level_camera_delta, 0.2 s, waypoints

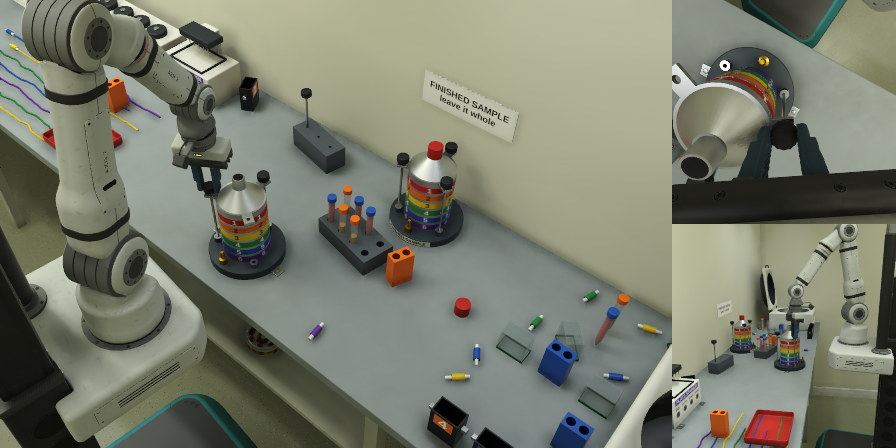R -266 1010 1077, 1 100 2, -99 1 17, 25. Base. Camera 1203, 0 72 69, 100 0 0

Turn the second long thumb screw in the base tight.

R500500500500500500510 B500500500
